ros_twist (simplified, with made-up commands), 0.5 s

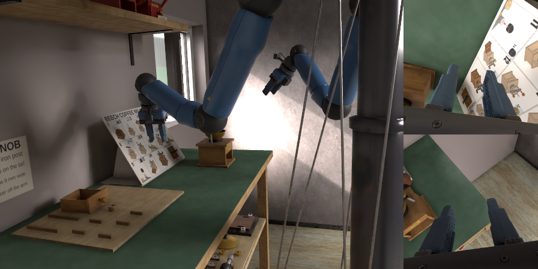R 621 -292 1100, 70 12 -71, 17 -99 0, 46. L 612 282 969, 26 -24 -94, 67 74 0, 37. Base. Camera -627 824 1219, 85 -50 -18, -52 -85 -6

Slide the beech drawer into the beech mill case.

right_twist: {linear: {x: 0.000, y: 0.000, z: 0.000}, angular: {x: 0.00, y: 0.00, z: 0.00}}
right_gripper: {position: 0.046}
left_twist: {linear: {x: -0.074, y: 0.124, z: -0.038}, angular: {x: -0.09, y: -0.14, z: 0.71}}
left_gripper: {position: 0.037}
cmd_vel: {linear: {x: 0.000, y: 0.000}, angular: {z: 0.000}}
